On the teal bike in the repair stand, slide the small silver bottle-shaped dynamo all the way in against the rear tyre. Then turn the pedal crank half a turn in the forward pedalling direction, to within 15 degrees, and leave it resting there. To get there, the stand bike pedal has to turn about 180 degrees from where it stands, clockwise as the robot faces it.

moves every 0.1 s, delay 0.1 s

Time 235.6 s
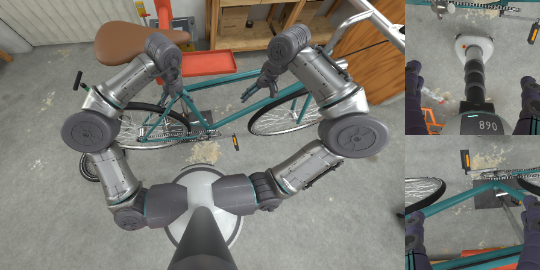C567 R545596320500600500401500489083t500450596i508549597m492549597e574569275 L478598317500600500599500511083t500550596i508451597m492451597e440571280

hold
R498502498500500502500 L500500498
R495505496499500504500 L500500497
R489509491497501508500 L501499494
R481515485495501513500 L501499490
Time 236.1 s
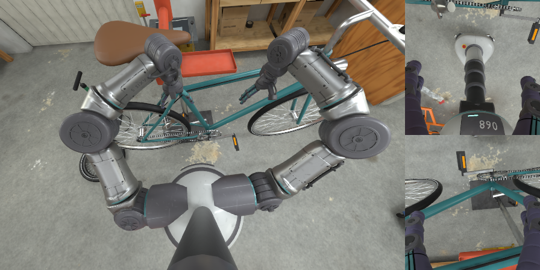C567 R544597319497600500401497489083t500450596i508549597m492549597e575569275 L478598317500600500599500511083t500550596i508451597m492451597e439571280

R475520481492502517500 L502500487
R472524478489503519500 L502500486
R471525478486504520500 L502500486
R471526480483505520500 L501500485
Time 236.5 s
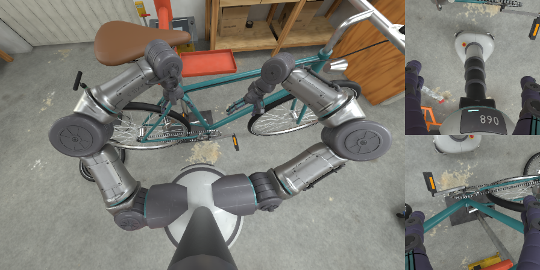C567 R533605311473596489404473494083t500450596i508549597m492549597e580574275 L478598312500600500599500511083t500550596i508451597m492451597e437570278

R472526482482506520500 L501500485
R472525483482506519500 L502499487
R472525484481506519500 L501499490
R472525485481506519500 L501500493
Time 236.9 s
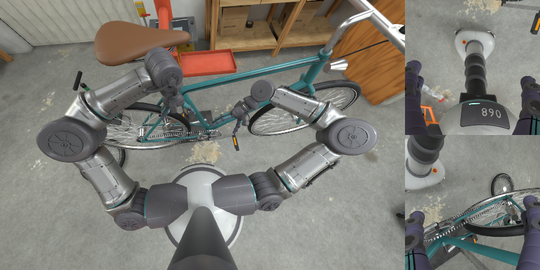C567 R518618302442574467419443515083t500450596i508549597m492549597e584581279 L479598305500600500599500511083t500550596i508451597m492451597e435569275

R473525487480506518500
R473525489479506517500 L500500499
R472525491478507516500
R471526493478506515500
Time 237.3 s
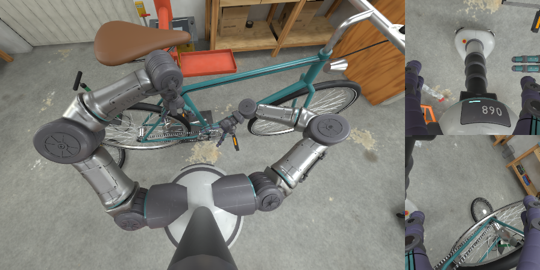C567 R507627297424547456437433538083t500450596i508549597m492549597e584592286 L479598304500600500599500511083t500550596i508451597m492451597e434568274

R470527494477505514500
R469527496477505513500
R469527498477506513500
R468527498477507513500
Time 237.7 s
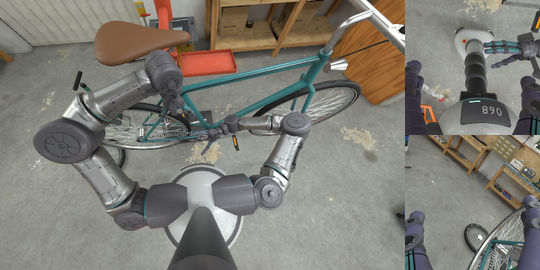C567 R492640294412508453458441569083t500450596i508549597m492549597e578609297 L479598304500600500599500511083t500550596i508451597m492451597e434568274

R468526499477508512500
R468525500477510512500
R467524500478512512500
R467523501478513511500
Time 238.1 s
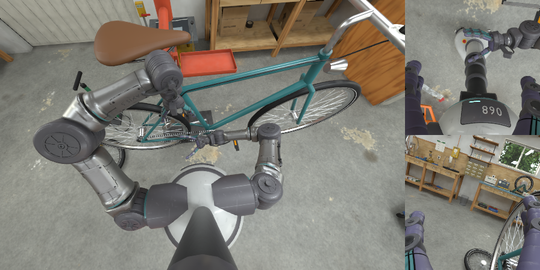C567 R477651295408476468478463590083t500450596i508549597m492549597e567632300 L479598304500600500599500511083t500550596i508451597m492451597e434568274

R467522502478514510500
R467521503479516509500
R467518505480516508500
R467516507481515506500
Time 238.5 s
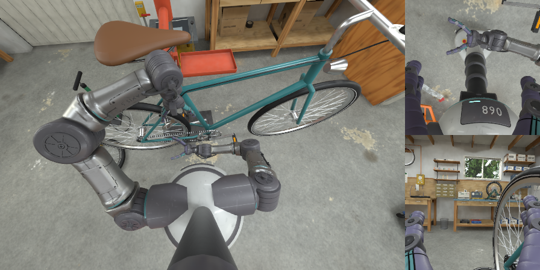C567 R462660297410457500504493600083t500450596i508549597m492549597e553654292 L479598304500600500599500511083t500550596i508451597m492451597e434568274

R471513507483514505500
R477510506487511503500
R484507504491507502500
R490504502494504501500
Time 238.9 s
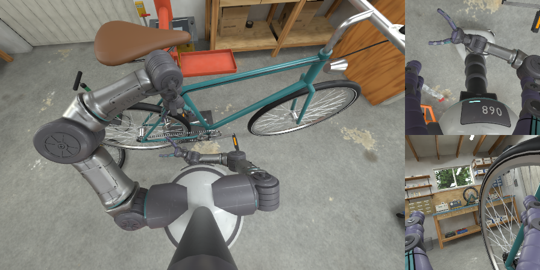C567 R451665301416454527522516596083t500450596i508549597m492549597e539663281 L479598304500600500599500511083t500550596i508451597m492451597e434568274

R495502501497503500500
hold
R500500500500500500500
hold
R500499500
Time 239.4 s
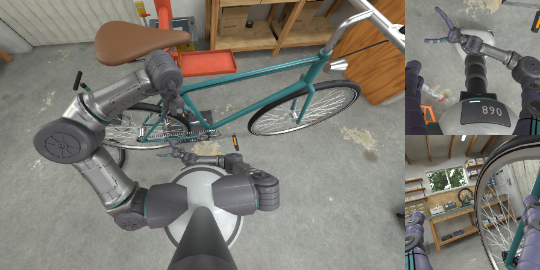C567 R449666301417454532525520595083t500450596i508549597m492549597e535664279 L479598304500600500599500511083t500550596i508451597m492451597e434568274

R499499504
R497499512
R496499518
R497499520
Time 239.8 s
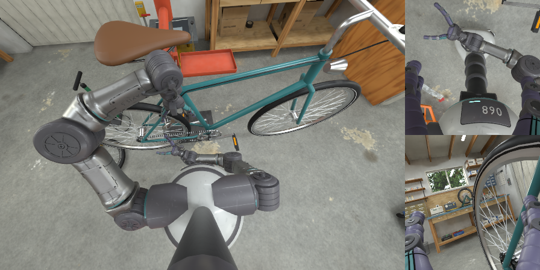C567 R448666304417454532525520595083t500450596i508549597m492549597e534663280 L479598304500600500599500511083t500550596i508451597m492451597e434568274

R498499520
R498499519
R498500518
R498500517
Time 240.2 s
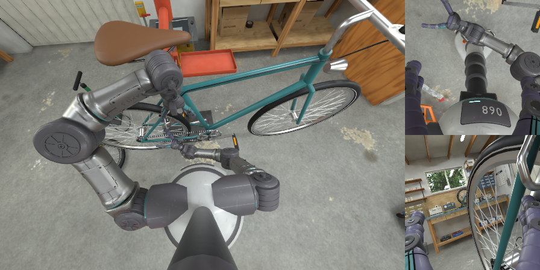C567 R447665312417454531525520595083t500450596i508548597m492547597e530660284 L479598304500600500599500511083t500550596i508451597m492451597e434568275

R498500516m500503499
R498500514i500503499m500504499
R498500512m500505498
R498500510i500504498
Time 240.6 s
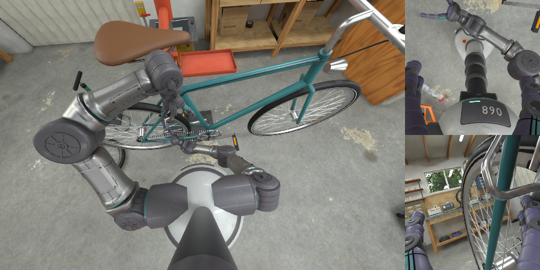C566 R446665320417454532525520595083t500450596i508547598m492546598e526657286 L479598304500600500599500511083t500550596i508451597m492451597e434568275

R499500507i500504498m500506497
R500499507i500507497
R500499506i500509497m500510496
Ri500512496m500513495
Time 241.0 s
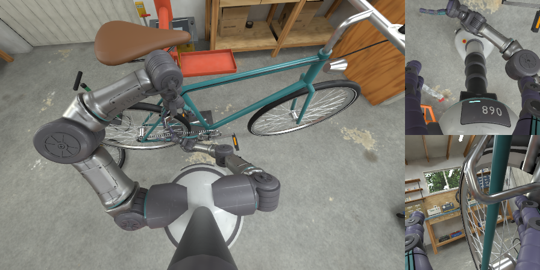C566 R446666322417455532525521595081t500450596i508542599m492542599e523656287 L479598304500600500599500511083t500550596i508451597m492451597e434568275

Ri500514495m500515494
Ri500515494m500516493
Ri500516493m500518493
R501500500i500517492m500519492
R502499494i500518491m500520491
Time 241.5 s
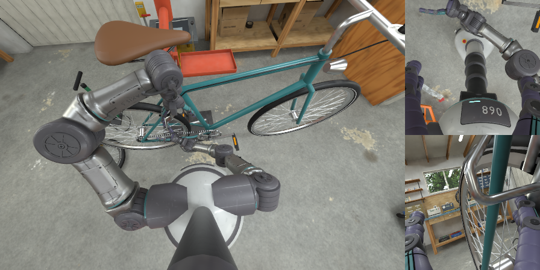C566 R446665322417454532525521595081t500450596i508543600m492542599e523656287 L479598304500600500599500511083t500550596i508451597m492451597e434568275

R504500484i500516491m500519490
R506501471i500513492
R505500464i500501499m500504497
R504499465i500493504m500492504
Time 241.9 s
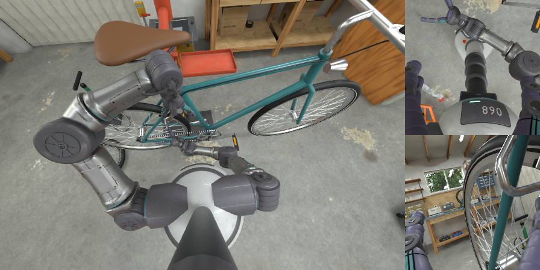C567 R447665314417455532525521595083t500450596i508559592m492560591e529659284 L479598304500600500599500511083t500550596i508451597m492451597e434568274

R504499473i500490505m500489506
R503500482i500492504m500491505
R501500491
Rm500497501
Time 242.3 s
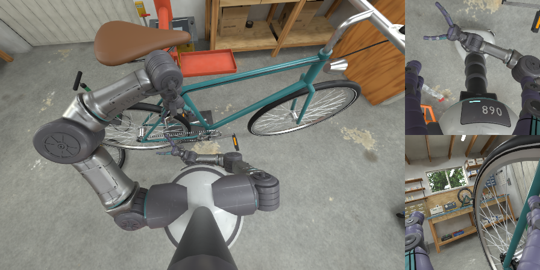C567 R448665303417454532525520595083t500450596i508551596m492552596e535664280 L479598304500600500599500511083t500550596i508451597m492451597e434568274

R500499499
hold
R500500500
R500503500 L500502500
R500509500e500509500 L500508500e500509500
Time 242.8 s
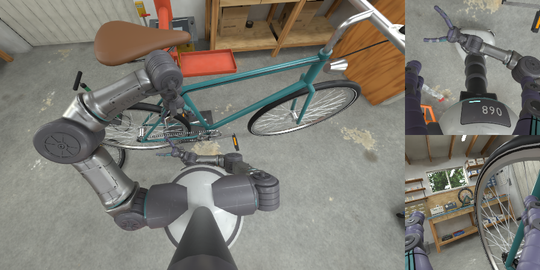C567 R448665302417454532525520595083t500450596i508549597m492549597e535664279 L479598304500600500599500511083t500550596i508451597m492451597e434568274

R500516500e500518500 L500516500e500518500
R500522500e499522499 L500523499e500522500
R500525500e498521499 L500525499e499521500
R500524500e498520500 L500524500e499521500
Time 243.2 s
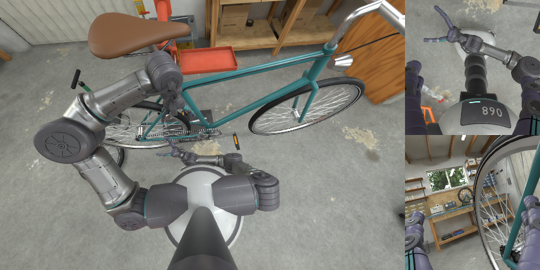C567 R448666302417454532525520595083t500450596i508549597m492549597e535664279 L479599304500600500599500511083t500550596i508451597m492451597e434568275

R500520500e499520500 L500520500e500520500
R500519500e500520500 L500519500e500520500
R500518500e501520500 L500517500e501520500
R500512500e503519501 L500512500e502518499
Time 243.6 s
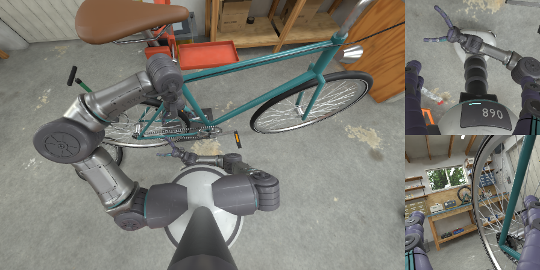C567 R448667302417454532525520595083t500450596i508549597m492549597e534664279 L479600304500600500599500511083t500550596i508451597m492451597e433569275

hold
hold
R500500499
hold
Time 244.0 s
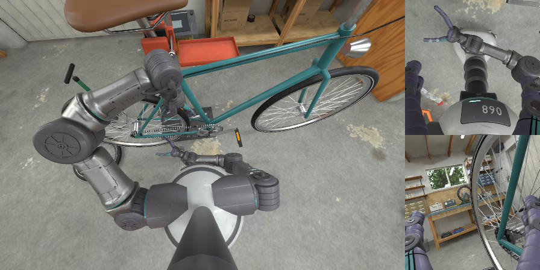C567 R448665302417454532525520595083t500450596i508549597m492549597e535664279 L479598304500600500599500511083t500550596i508451597m492451597e434568274

hold
R501500500
R506503503496501502500
R517508508490505504500
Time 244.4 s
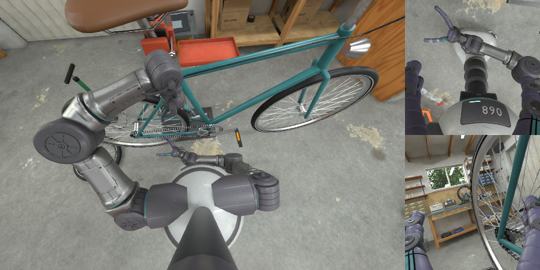C567 R449665302417454532525521594083t500450596i508549597m492549597e535664279 L479598304500600500599500511083t500550596i508451597m492451597e434568274

R533515514482509507500
R549524518475513511500
R566531519471518514500e535513470
R582537515470522515500e541510462
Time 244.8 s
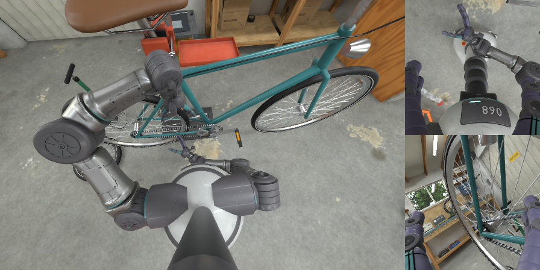C567 R466674309430458558534552578083t500450596i508549597m492549597e543668274 L479598304500600500599500511083t500550596i508451597m492451597e434568274

R594539508471525515500e545503460
R602537499474528515500e546496459
R604530490479528514500e545489461
R599521484484526511500e542483465
